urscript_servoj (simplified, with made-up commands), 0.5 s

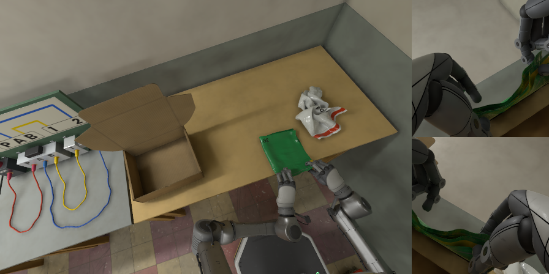R joints -28 3 -8 109 -44 24 46, 460 -205 843, 84 27 -47, 45 14 88, 0, tips 18 43 122, 19 58 124, 7 48 68, -11 47 60. L joints 39 18 -105 93 -66 -90 114, 461 -97 836, 84 -28 -47, -44 15 -88, 13, tips 16 -30 122, 18 -72 124, 6 -47 81, -11 -44 71. Torso joints 738. Base. Camera 343 195 1693, 43 -2 -90, -30 -94 -12
right: servoj([-0.4874, 0.0609, -0.1420, 1.9075, -0.7717, 0.4206, 0.7976])
right: rq_move(255)
right: set_thumb([0.018, 0.043, 0.122])
right: set_index([0.019, 0.058, 0.124])
right: set_middle([0.007, 0.048, 0.068])
right: set_ring([-0.011, 0.047, 0.060])
left: servoj([0.6855, 0.3082, -1.8304, 1.6292, -1.1597, -1.5727, 1.9880])
left: rq_move(222)
left: set_thumb([0.016, -0.030, 0.122])
left: set_index([0.018, -0.072, 0.124])
left: set_middle([0.006, -0.047, 0.081])
left: set_ring([-0.011, -0.044, 0.071])
set_torso([0.738])
set_base([0.000, 0.000, 0.0000])

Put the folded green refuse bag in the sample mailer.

right: servoj([-0.4881, 0.0750, -0.1522, 1.9364, -0.7800, 0.3918, 0.8171])
right: set_thumb([0.022, 0.076, 0.103])
right: set_index([0.026, 0.027, 0.101])
right: set_ring([-0.011, 0.046, 0.060])
left: rq_move(223)
left: set_thumb([0.016, -0.029, 0.122])
set_base([0.000, 0.000, -0.0001])
